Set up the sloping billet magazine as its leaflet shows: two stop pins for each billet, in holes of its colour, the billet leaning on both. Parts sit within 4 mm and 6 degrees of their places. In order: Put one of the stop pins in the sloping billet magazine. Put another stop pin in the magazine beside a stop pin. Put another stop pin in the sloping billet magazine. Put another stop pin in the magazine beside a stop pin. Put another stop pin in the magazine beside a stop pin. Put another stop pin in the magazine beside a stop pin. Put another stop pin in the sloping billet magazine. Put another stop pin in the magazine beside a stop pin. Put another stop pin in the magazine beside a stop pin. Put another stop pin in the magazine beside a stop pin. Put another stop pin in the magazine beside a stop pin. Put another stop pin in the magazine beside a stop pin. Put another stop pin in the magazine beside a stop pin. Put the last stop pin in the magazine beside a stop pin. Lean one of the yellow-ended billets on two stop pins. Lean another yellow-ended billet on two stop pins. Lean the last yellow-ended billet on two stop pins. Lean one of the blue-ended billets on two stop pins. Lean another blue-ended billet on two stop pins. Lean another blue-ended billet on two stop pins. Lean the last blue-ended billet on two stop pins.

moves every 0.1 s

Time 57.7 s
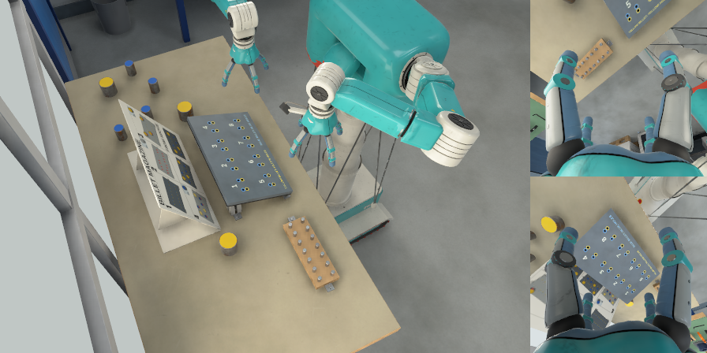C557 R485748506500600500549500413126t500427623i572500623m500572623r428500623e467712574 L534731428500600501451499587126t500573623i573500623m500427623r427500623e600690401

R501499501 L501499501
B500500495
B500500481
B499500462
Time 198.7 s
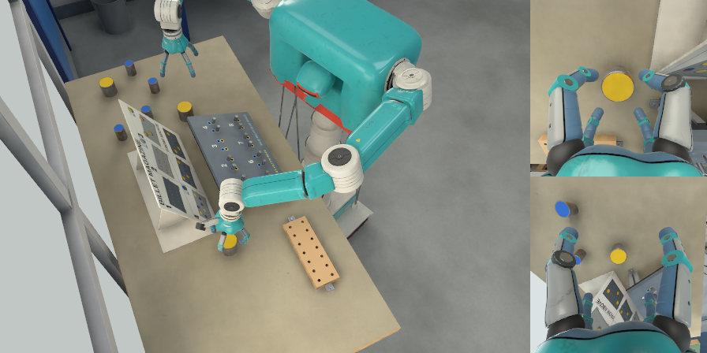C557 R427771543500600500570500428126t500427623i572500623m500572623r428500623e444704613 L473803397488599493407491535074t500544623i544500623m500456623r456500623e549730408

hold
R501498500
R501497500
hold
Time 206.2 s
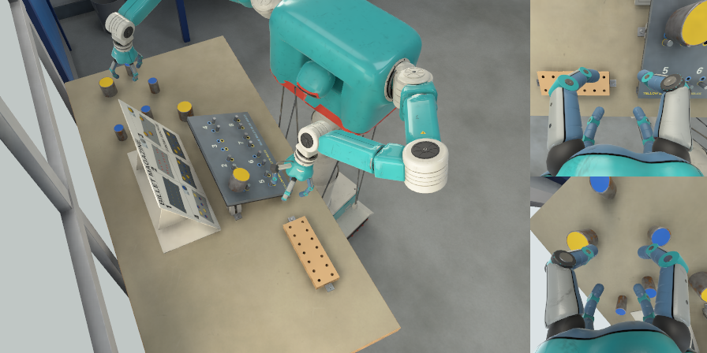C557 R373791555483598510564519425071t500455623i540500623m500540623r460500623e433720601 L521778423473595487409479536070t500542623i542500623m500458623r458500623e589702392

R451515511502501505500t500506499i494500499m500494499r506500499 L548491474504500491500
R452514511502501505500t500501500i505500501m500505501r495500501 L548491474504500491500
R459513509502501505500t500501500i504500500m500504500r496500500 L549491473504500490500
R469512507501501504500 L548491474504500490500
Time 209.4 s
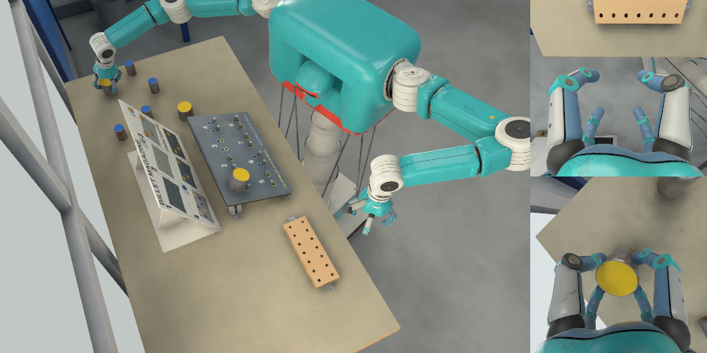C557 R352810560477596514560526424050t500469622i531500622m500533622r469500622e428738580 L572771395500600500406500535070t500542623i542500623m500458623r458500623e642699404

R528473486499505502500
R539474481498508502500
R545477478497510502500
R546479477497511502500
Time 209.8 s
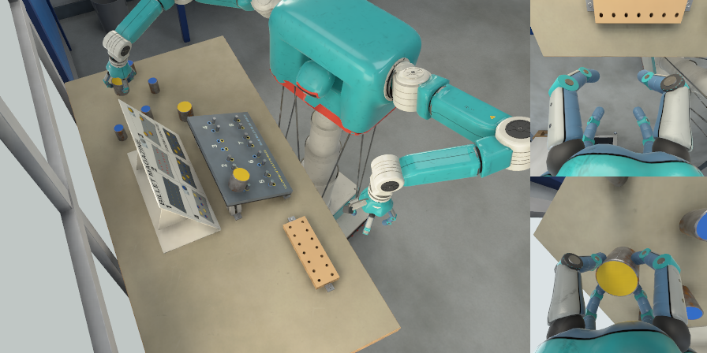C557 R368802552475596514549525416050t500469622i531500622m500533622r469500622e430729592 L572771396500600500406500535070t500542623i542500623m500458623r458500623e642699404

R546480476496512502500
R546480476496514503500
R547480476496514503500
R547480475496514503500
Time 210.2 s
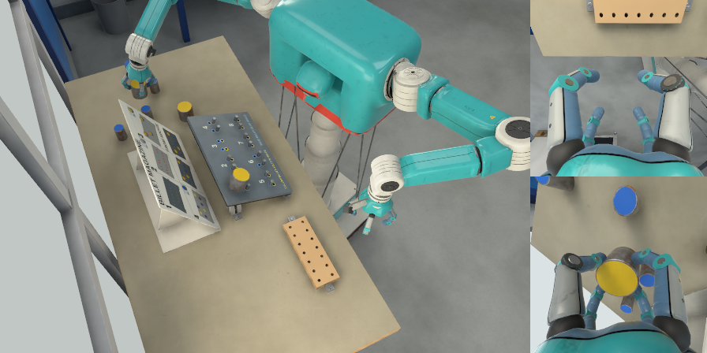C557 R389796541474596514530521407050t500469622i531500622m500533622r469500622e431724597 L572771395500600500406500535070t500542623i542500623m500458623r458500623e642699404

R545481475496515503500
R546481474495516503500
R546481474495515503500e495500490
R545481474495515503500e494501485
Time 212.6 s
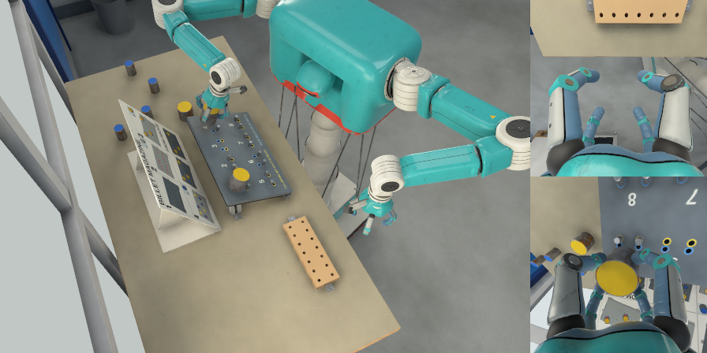C557 R456781498470594514461501408050t500469622i531500622m500532622r469500622e428718547 L572771395500600500406500535070t500542623i542500623m500458623r458500623e642698404

hold
R502495501
hold
R502495501
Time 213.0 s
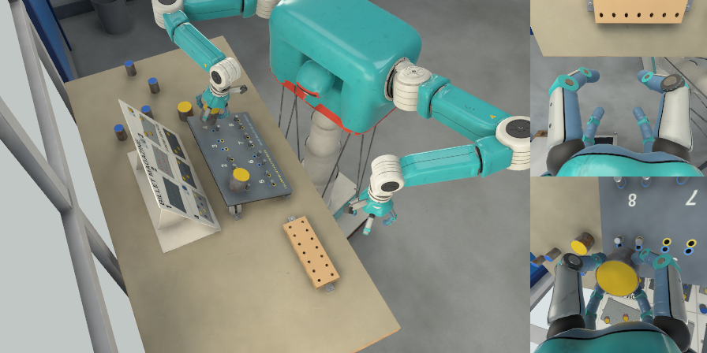C557 R456781499470594514461501408050t500469622i531500622m500532622r469500622e428718547 L572771395500600500406500535070t500542623i542500623m500458623r458500623e642698404

hold
hold
R500499500498499502500
R499504499496499502500
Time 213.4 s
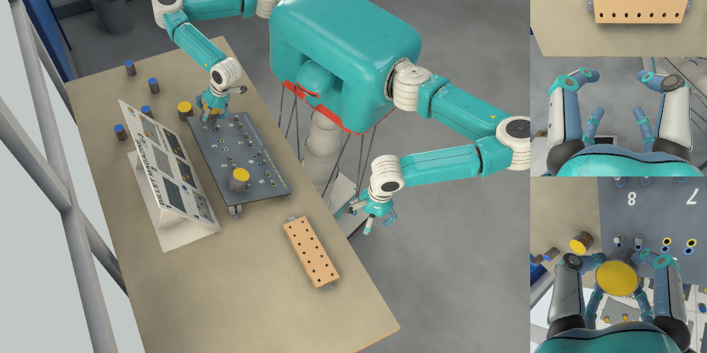C557 R456782498469594512462499408050t500469622i531500622m500532622r469500622e427718547 L572771395500600500406500535070t500542623i542500623m500458623r458500623e642698404

R499507499496499502500
R498507499
R499507499499500501500
R499506499
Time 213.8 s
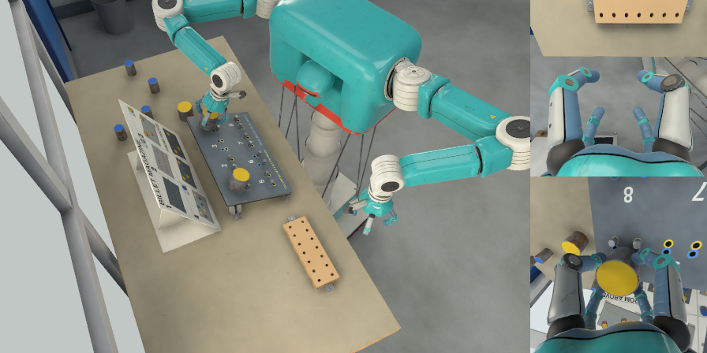C557 R454787498467594509462496408050t500469622i531500622m500532622r469500622e427721548 L572771395500600500406500535070t500542623i542500623m500458623r458500623e642698404

R501504500
R504502501
R505500502
R505501502t500522491i470501486m501468485r530501486
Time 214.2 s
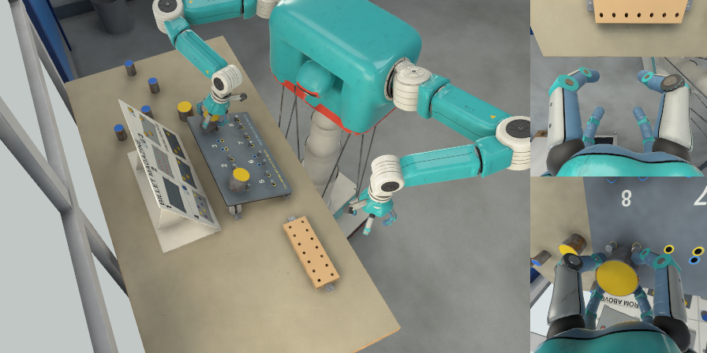C557 R455790498467594509462495408050t500469622i531500622m500533622r469500622e427723547 L572771395500600500406500535070t500542623i542500623m500458623r458500623e642698404

R504500502t500508498i489500497m500488497r511500497
Rt500499500i501500500m500501500r499500500
R502499502t500498500i502500500m500502500r499500500
R502499502500500499500t500497500i503500500m500502500r498500500
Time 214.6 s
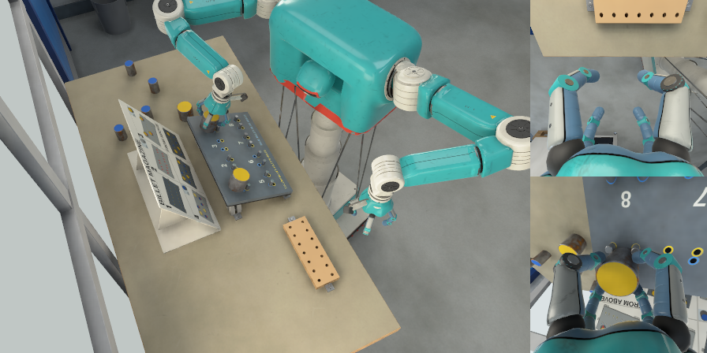C557 R455790498467594509462495408056t500467623i533500622m500536623r465500623e427723547 L572771395500600500406500535070t500542623i542500623m500458623r458500623e642698404

Rt500496500i504500500m500502500r498500500
Rt500493500i507500500m500506500r493500500
Rt500494500m500507500r492500500
Rt500495500i505500500m500505500r495500500
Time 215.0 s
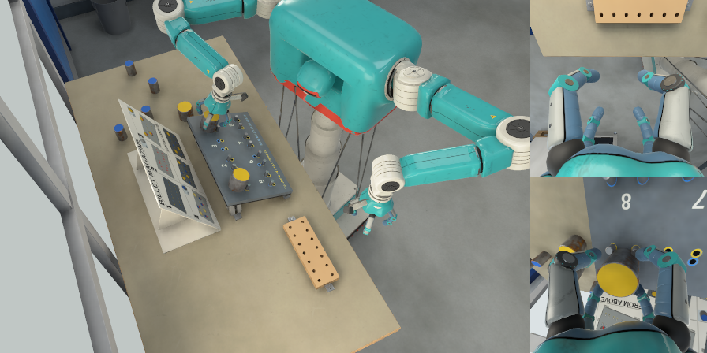C557 R456790498468594509462495408068t500460623i539500622m500542623r459500623e427723547 L572771395500600500406500535070t500542623i542500623m500458623r458500623e642698404

Rm500501500
Ri502500500
Ri501500501
hold
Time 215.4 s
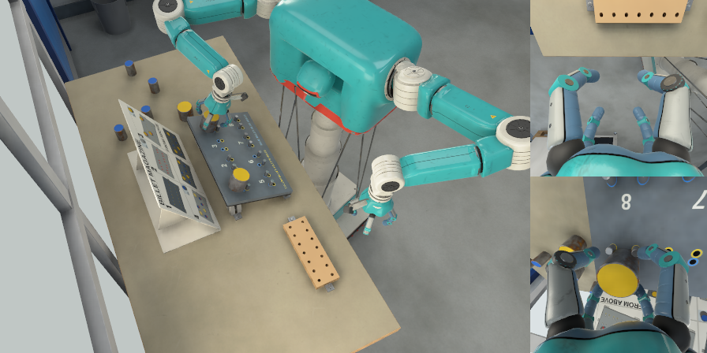C557 R456790498468594509462495408070t500458623i542500623m500542623r458500623e427723547 L572771395500600500406500535070t500542623i542500623m500458623r458500623e642698404

hold
hold
hold
hold
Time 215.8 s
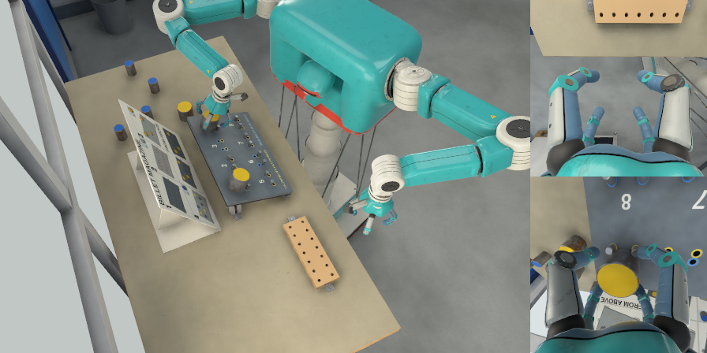C557 R456790498468594509462495408070t500458623i542500623m500542623r458500623e427723547 L572771395500600500406500535070t500542623i542500623m500458623r458500623e642698404

R500499500
hold
hold
hold
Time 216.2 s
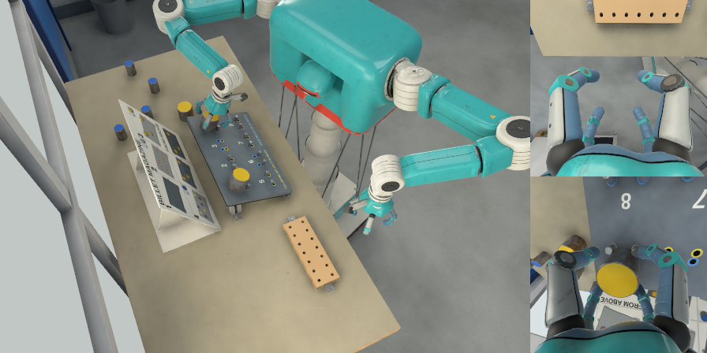C557 R456790498468594509462495408070t500458623i542500623m500542623r458500623e427723547 L572771395500600500406500535070t500542623i542500623m500458623r458500623e642698404

R504490502
R507481504
R505480504
R502484506t500498501i502500500m500502501r498500501
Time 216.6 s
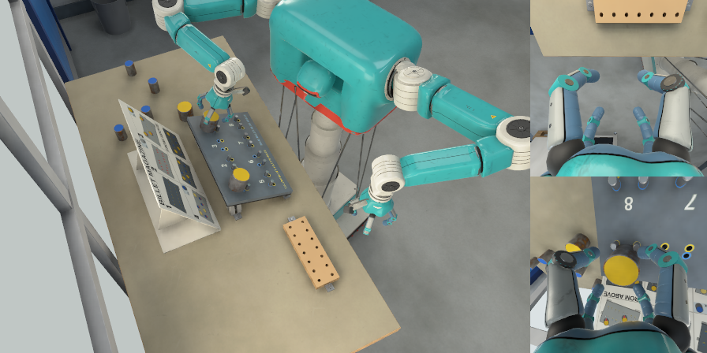C557 R458783499468594508462495408071t500458623i542500623m500542623r458500623e427720547 L572771395500600500406500535070t500542623i542500623m500458623r458500623e642698404

R496484513498500497500
R489485521496500494500m500501500
R482493531495499491500e496488562
R475504538494498488500e503490577
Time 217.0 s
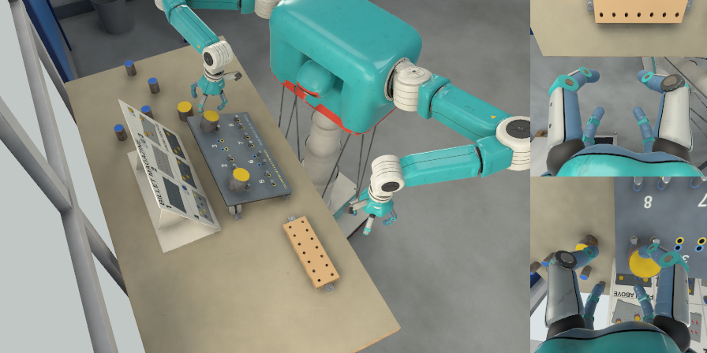C557 R452780510478597502463494407074t500456624i543500623m500543623r456500624e425715565 L572771395500600500406500535070t500542623i542500623m500458623r458500623e642698404

R472518537494498486500
R471530532495498487500
R468533527498498489500
R465531524500499492500
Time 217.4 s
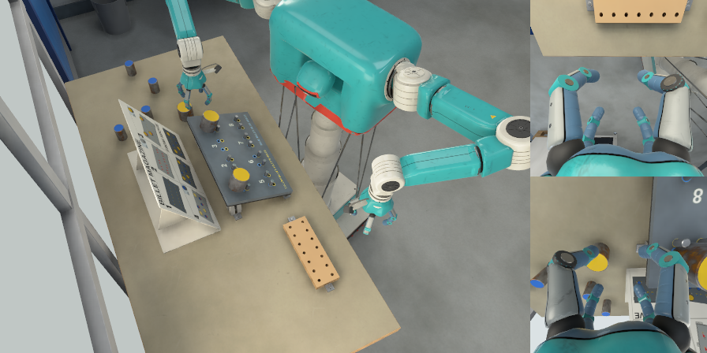C557 R438793523496600497464496407074t500456624i543500623m500543623r456500624e430716591 L572771395500600500406500535070t500542623i542500623m500458623r458500623e642699404

R468527521502499495500
R474523517502499497500
R484517511
R492511506501500500500
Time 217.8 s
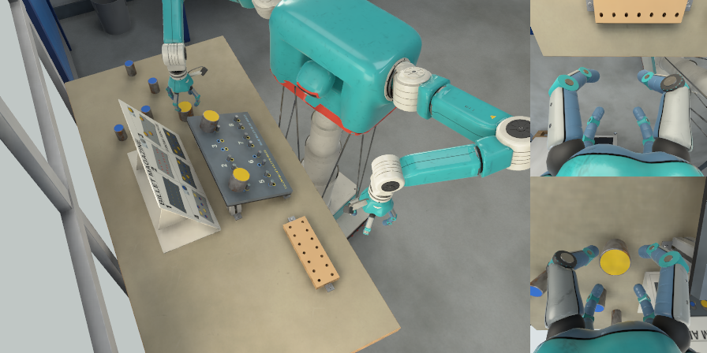C557 R428802530500600499465499406074t500456624i543500623m500543623r456500624e431718596 L572771395500600500406500535070t500542623i542500623m500458623r458500623e642699404

R497506502
R499502501
R500500501
hold
hold
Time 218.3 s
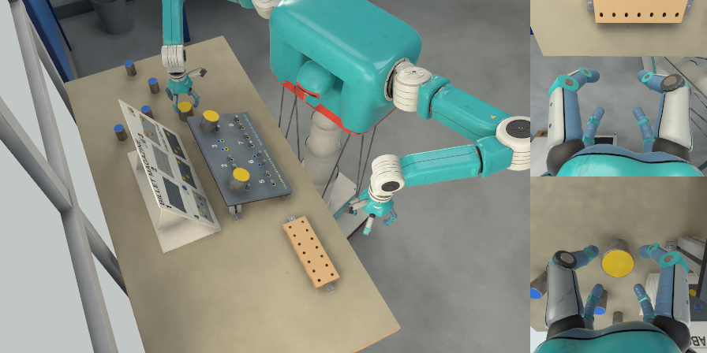C557 R427804530500600500465500406074t500456624i543500623m500543623r456500624e431719596 L572771395500600500406500535070t500542623i542500623m500458623r458500623e642699404

R499506500
R498513501
R499516501
R500516501t500504500i496500500m500496500r504500500
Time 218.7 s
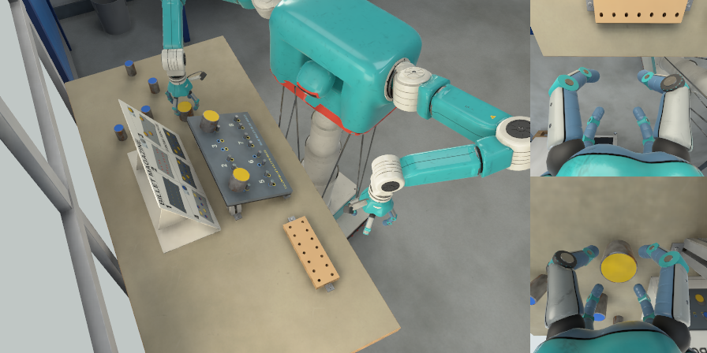C557 R427809530500600500465500406074t500456624i543500623m500543623r456500624e430722595 L572771395500600500406500535070t500542623i542500623m500458623r458500623e642699404

R501514500t500512500i488500500m500488500r512500500
R501512500t500512500i488500500m500488500
R500506500m500492500
R500501501t500510497i486500496m500486496r515500496
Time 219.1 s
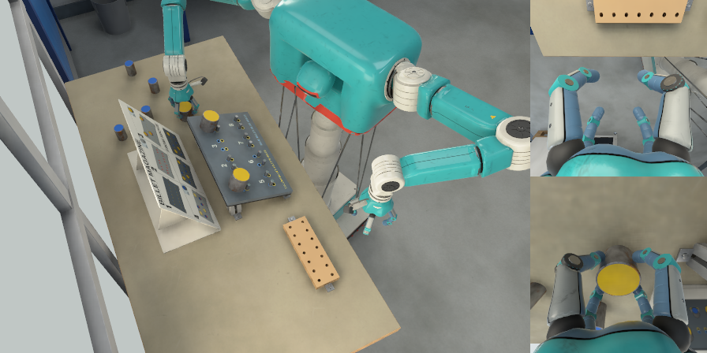C557 R427814530500600500465500406053t500467624i533500623m500533623r466500624e430725593 L572771395500600500406500535070t500542623i542500623m500458623r458500623e642699404

Rt500521491i472500488m500471488r529500487
Rt500529485i462500478m500461478r539500477
Rt500527487i464500481m500463480r537500480
Rt500526488i465500482m500464481r535500482
R500497500t500525488i466500482
R500492500
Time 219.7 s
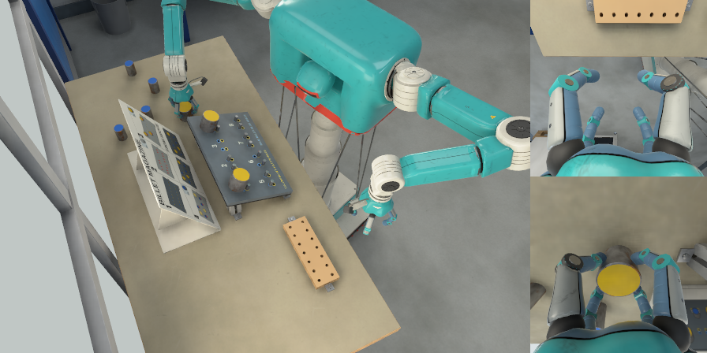C557 R427814530500600500465500406049t500469623i531500622m500532622r469500623e430725593 L572771395500600500406500535070t500542623i542500623m500458623r458500623e642699404

R501486500
R503477499
R508470498501500500500e501482501
R515458496502500500500e501480500 Le499498500
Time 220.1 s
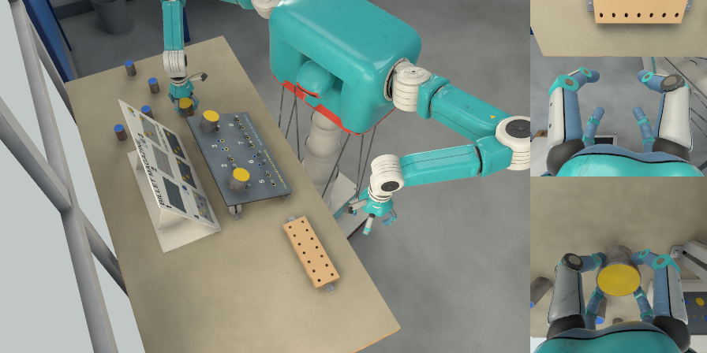C557 R428807530501600500465500406049t500469623i531500622m500531622r469500623e430721594 L572771395500600500406500535070t500542623i542500623m500458623r458500623e642698404

R521452494502500501500e502480501
R528453492502499502500
R533456490503500502500
R536460486503500502500
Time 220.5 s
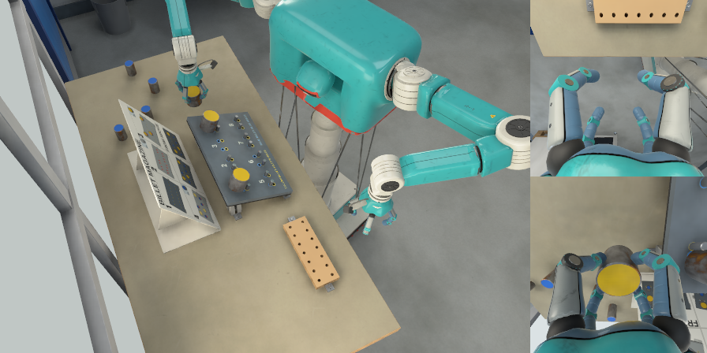C557 R440789527498600504465503406049t500469623i531500622m500531622r469500623e430714593 L572771396500600500406500535070t500542623i542500623m500458623r458500623e642698404

R538463483502499502500
R540468479501499503500
R541474476500500504500
R541482472499500504500e492498447
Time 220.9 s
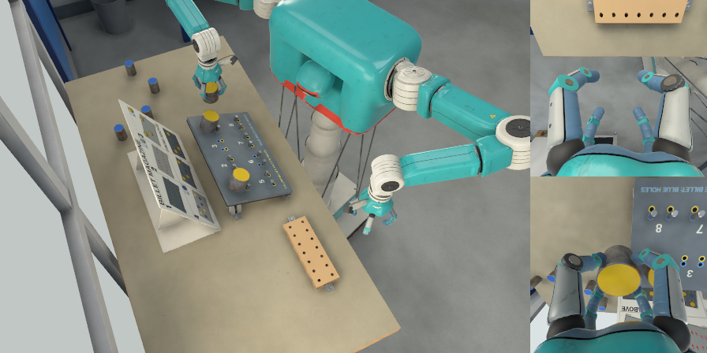C557 R457776518494600506465503406049t500469623i531500622m500531622r469500623e427712578 L572771396500600500406500535070t500542623i542500623m500458623r458500623e642698404

R540489467498500505500e495501438
R537496463497500505500e501506433
R534502461495500506500e507507434
R533507460495499506500e512509436
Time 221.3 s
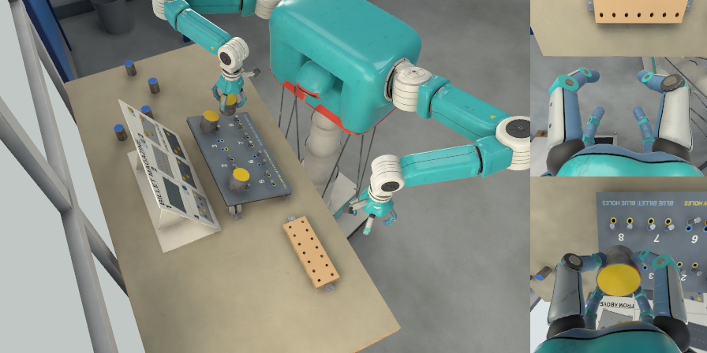C557 R473776502486599501466496406049t500469623i531500622m500531622r469500623e427714549 L572771395500600500406500535070t500542623i542500623m500458623r458500623e642698404

R532508459494499506500e519510438
R530509459494500507500e522510443
R529510460494500507500e526508447
R529510462493500506500e528508453 Le499499499
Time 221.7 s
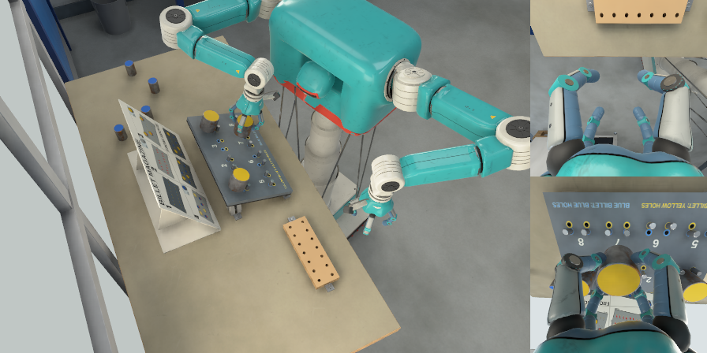C557 R486782483476597493467485407049t500469623i531500622m500531622r469500623e437719524 L572771395500600500406500535070t500542623i542500623m500458623r458500623e642698404

R528510465493500505500e528510461
R521509473495500504500e524508471
R514508481497500503500e517507481
R507505490e510505490
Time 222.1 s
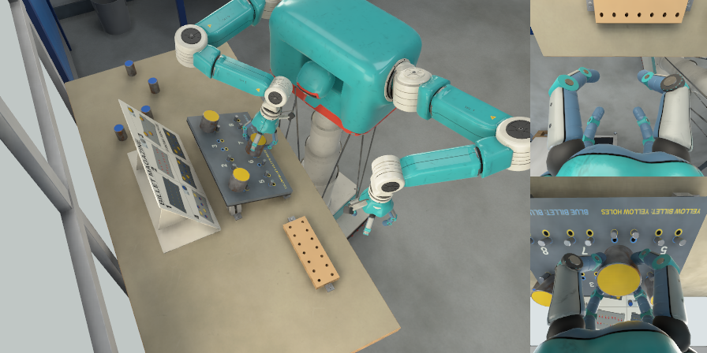C557 R495788471470594486468476408049t500469623i531500622m500531622r469500623e448724510 L572771395500600500406500535070t500542623i542500623m500458623r458500623e642699404

R503502495e503504497
R501500498e501500499
hold
R501496501
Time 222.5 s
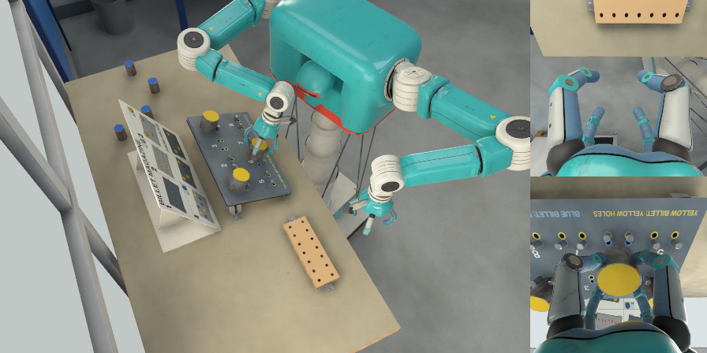C557 R495790469470594486468476408049t500469623i531500622m500531622r469500623e449725509 L572771395500600500406500535070t500542623i542500623m500458623r458500623e642698404

hold
hold
R499502500
R497509500
R497511500
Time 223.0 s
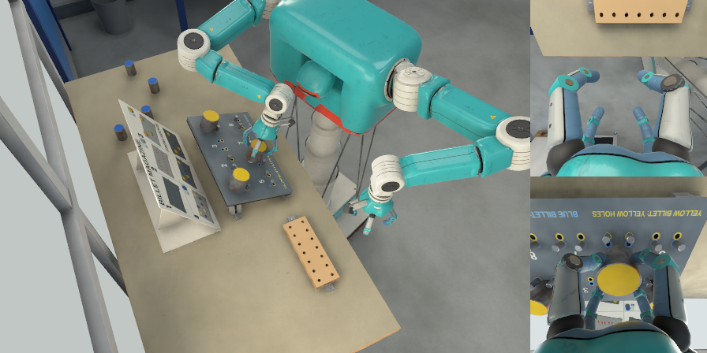C557 R494793469470594486468476408049t500469623i531500622m500531622r469500623e449726510 L572771395500600500406500535070t500542623i542500623m500458623r458500623e642698404

R498508499499500501500
R500506500
R502505502
R504502503
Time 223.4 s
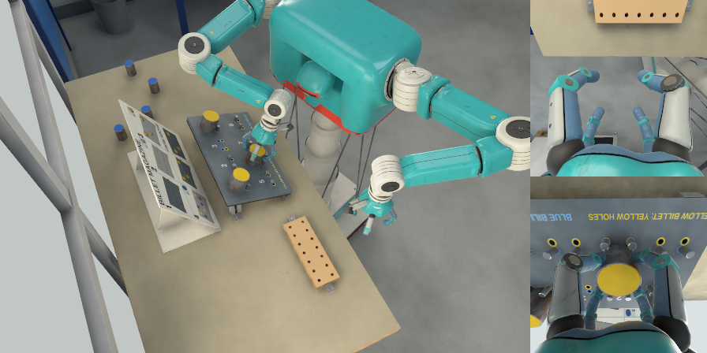C557 R494798468469594485468475408049t500469623i531500622m500531622r469500623e449729510 L572771395500600500406500535070t500542623i542500623m500458623r458500623e642698404

R505502502t500520492i473500488m501472487r527500488
Rt500507498i490500497m500490497r510500497
R503499502t500499500i501500500m500501500r499500500
Rt500498500i502500500m500502500r499500500
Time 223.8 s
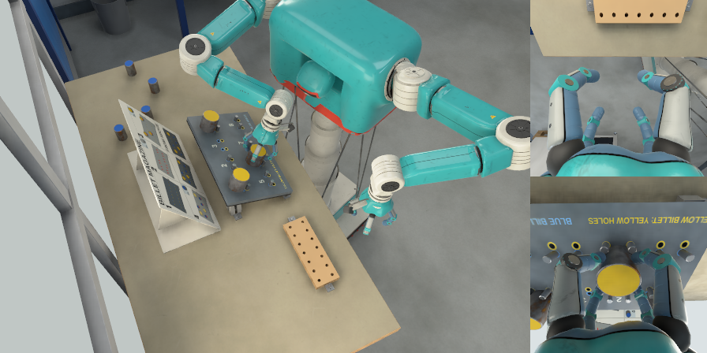C557 R494799469469594485469475409053t500467623i532500622m500534623r466500623e449730509 L572771395500600500406500535070t500542623i542500623m500458623r458500623e642698404

Rt500497500i503500500m500502500r498500500
Rt500496500i504500500m500503500r497500500
Rt500493500i508500500m500507500r493500500
Rt500494500m500508500r492500500
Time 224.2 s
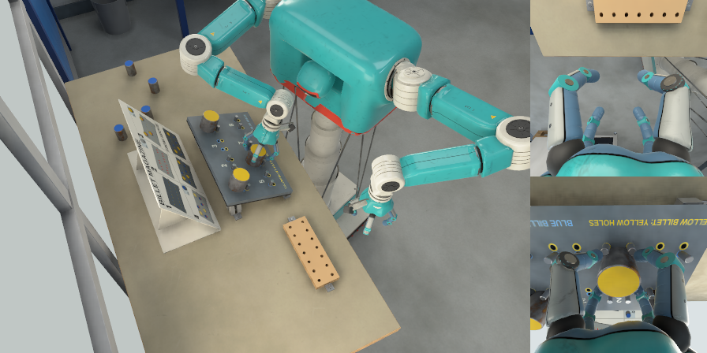C557 R495799469469594485469475408064t500462623i538500622m500538623r461500623e450730509 L572771395500600500406500535070t500542623i542500623m500458623r458500623e642698404

Rm500505500r495500500
Rt500498500r498500500
hold
hold
R504490502i501500501
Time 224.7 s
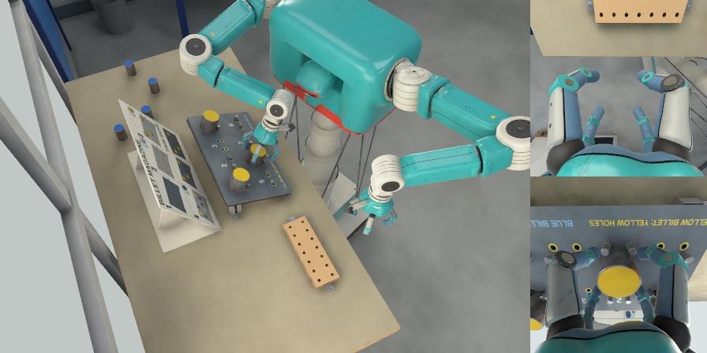C557 R495798469469594485469475408070t500459623i541500622m500542623r458500623e450730509 L572771395500600500406500535070t500542623i542500623m500458623r458500623e642698404

R506481503
R505481504
R501485506t500504500i496500500m500496500r504500500
R493483512501499499500t500505500i495500500m500495500r505500500
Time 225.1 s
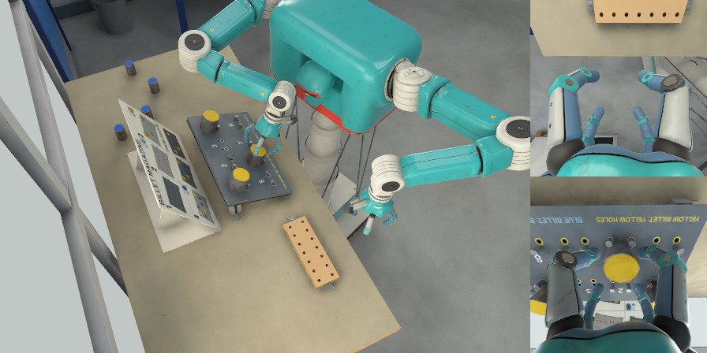C557 R496791471469594485469475408067t500461623i540500623m500540623r459500623e449726509 L572771395500600500406500535070t500542623i542500623m500458623r458500623e642698404

R484479519501499498500i495500500r505500500
R474478528502499498500t500505500i495500500m500495500r505500500
R466480535503499498500t500501500i498500500m500499500r501500500e468482542
R462484537503499497500t500508498i488500497m500488497r512500497e469483552 Le500500500
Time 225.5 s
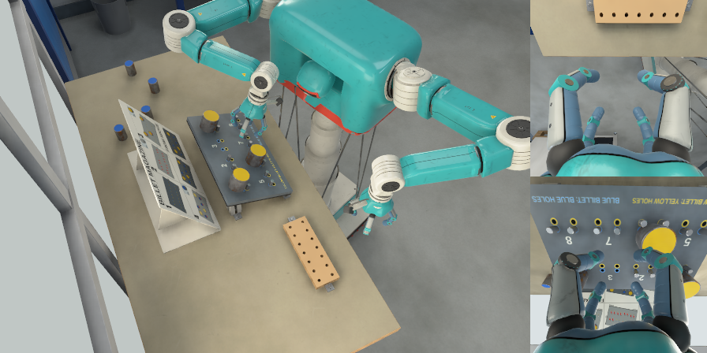C557 R483782484473595488470479407058t500465623i535500623m500536623r464500623e438720523 L572771395500600500406500535070t500542623i542500623m500458623r458500623e642698404

R461488537504498497500t500501500i498500500m500498500r503500500e473486557
R460491538504498497500t500506499i491500498m500491498r509500498e476489564
R460492538504498497500t500498501i504500501m500503501r497500501e482489567
R459494538504498497500m500503501r497500501e490489567
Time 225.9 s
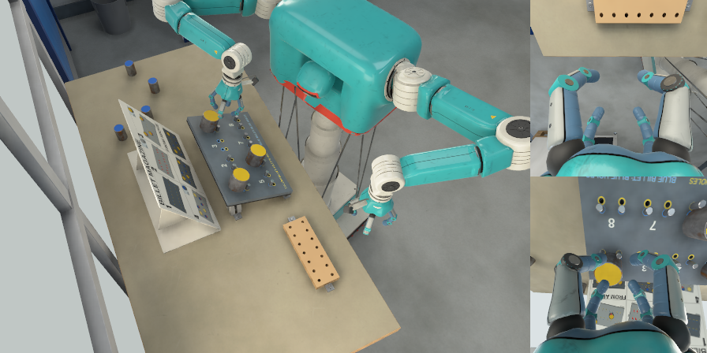C557 R465779500478597492472486405049t500469622i530500622m500531622r470500622e427714550 L572771395500600500406500535070t500542623i542500623m500458623r458500623e642698404

R459497538505498496500i505500501
R460499537505498496500
R459500537505498497500
R459501537505497497500
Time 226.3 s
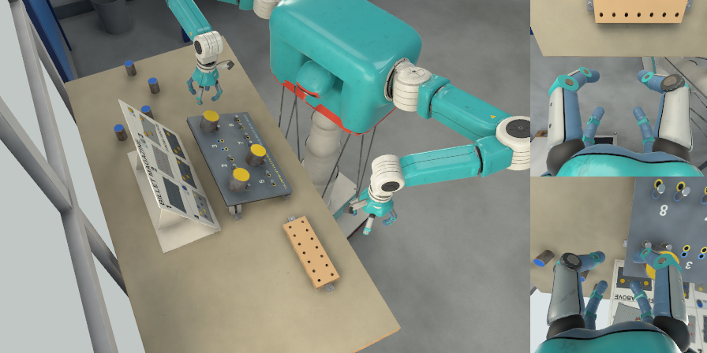C557 R447779517484599499474495403053t500467623i533500623m500533623r467500623e427710579 L572771395500600500406500535070t500542623i542500623m500458623r458500623e642698404

R459502537505497496500
R459503537505498496500
R459504537505498497500
R459505537505497497500
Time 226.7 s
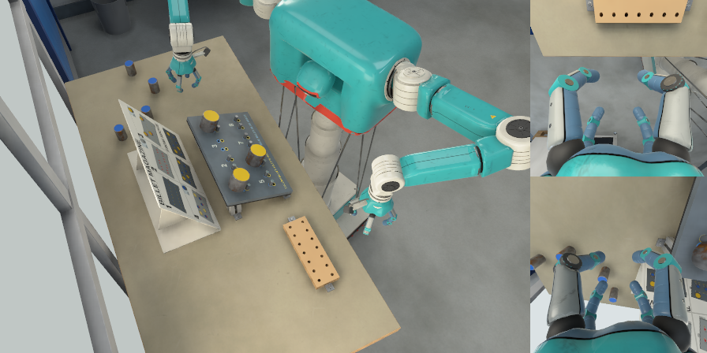C557 R429781533489599506478503403054t500467623i534500623m500534623r467500623e434707598 L572771395500600500406500535070t500542623i542500623m500458623r458500623e642698404

R460506536505497497500
R459507537505497497500
R459508536505497497500
R459508536505497497500
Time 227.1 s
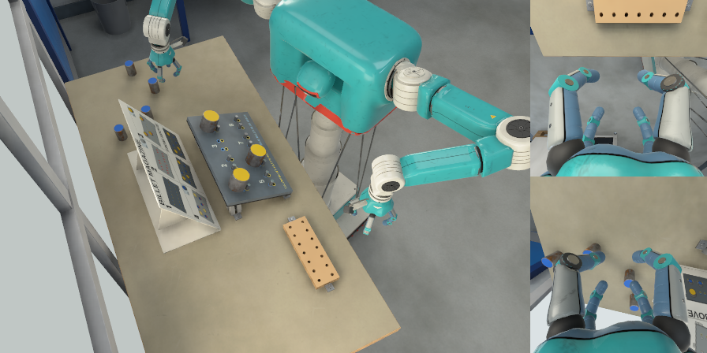C557 R410785549494599513483511402054t500467623i534500623m500534623r467500623e438707606 L572771396500600500406500535070t500542623i542500623m500458623r458500623e642698404

R460509536505498497500
R459510536505498498500e498503498
R460510535505497498500e496504495
R460510535504497498500e494507493
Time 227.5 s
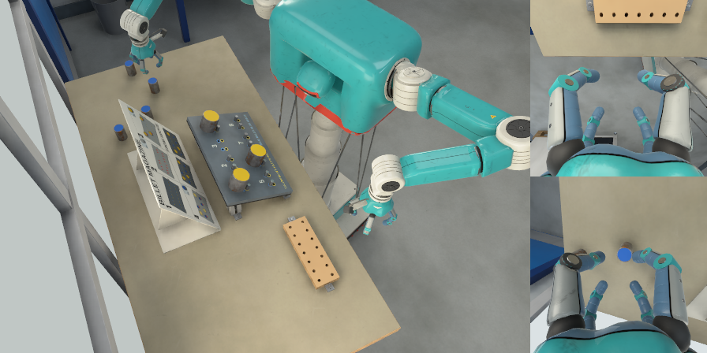C557 R392790565498598520487519403054t500467623i534500623m500534623r467500623e437708605 L572771395500600500406500535070t500542623i542500623m500458623r458500623e642698404

R460512535504498498500
R460513535504498499500
R461515534504498499500
R466515529503499499500
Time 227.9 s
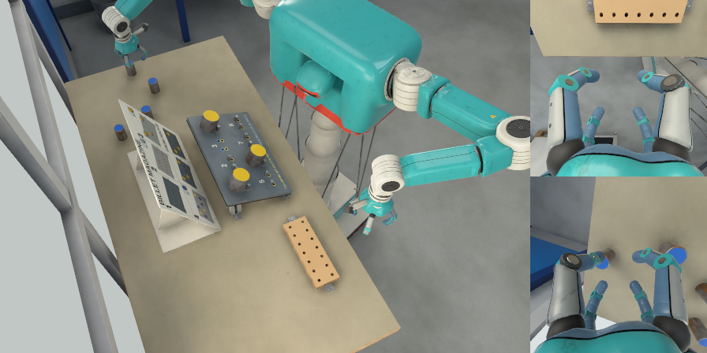C557 R374796580500597525490525404054t500467623i534500623m500534623r467500623e433715600 L572771395500600500406500535070t500542623i542500623m500458623r458500623e642698404

R472514524503499499500
R482512516
R490509508
R495505504
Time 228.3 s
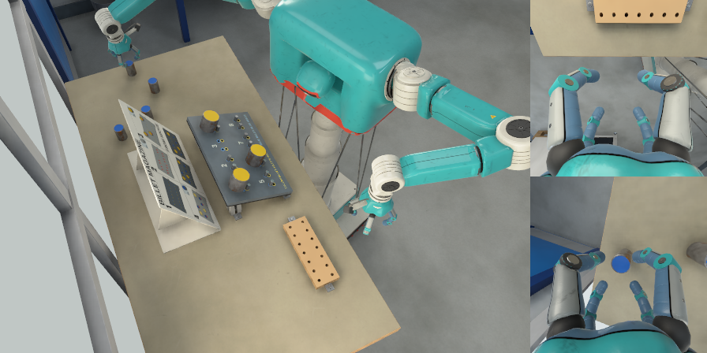C557 R367801586501596527491527404054t500467623i534500623m500534623r467500623e430722594 L572771395500600500406500535070t500542623i542500623m500458623r458500623e642698404

R498502502
hold
hold
hold
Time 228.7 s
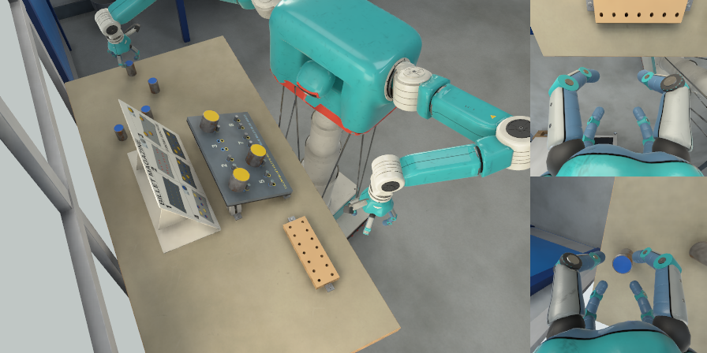C557 R367802586500596527491527404054t500467623i534500623m500534623r467500623e430723593 L572771395500600500406500535070t500542623i542500623m500458623r458500623e642698404

R501506501
R500514501
R500518501
R500517501t500504500i496500500m500496500r504500500
